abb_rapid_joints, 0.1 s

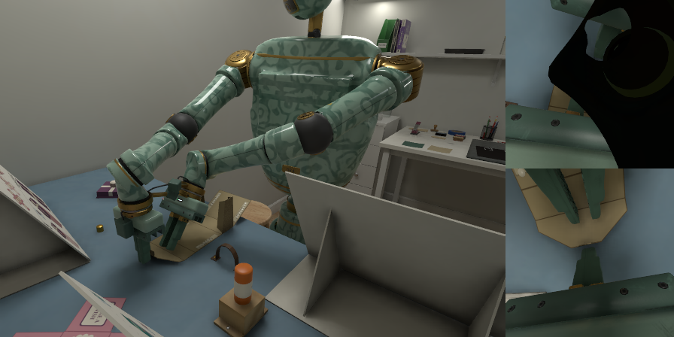R joints 62 10 -49 50 81 -111 -114, 589 -157 23, -4 2 -100, 4 100 1, 0. L joints 76 -19 -110 56 62 -78 117, 525 -147 26, 59 -2 -81, -3 -100 1, 14. Torso joints 322. Base. Camera 954 333 454, -81 -47 -34, -52 85 4
T_ROB_R: MoveAbsJ [62.1,10.2,-49.1,50.4,80.7,-110.5,-114.5], vmax, fine, tool0;
T_ROB_R: g_MoveTo 0.0;
T_ROB_L: MoveAbsJ [75.8,-18.8,-110.1,55.9,61.7,-77.7,116.6], vmax, fine, tool0;
T_ROB_L: g_MoveTo 14.0;
Set_torso [321.8];
Set_base [0.0,0.0,0.0];

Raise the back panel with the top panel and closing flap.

T_ROB_R: MoveAbsJ [62.5,9.9,-49.2,49.6,79.9,-109.5,-115.3], vmax, fine, tool0;
T_ROB_L: MoveAbsJ [76.5,-17.1,-109.2,63.0,65.9,-82.5,119.6], vmax, fine, tool0;
T_ROB_L: g_MoveTo 29.7;
Set_base [-0.1,0.0,0.0];
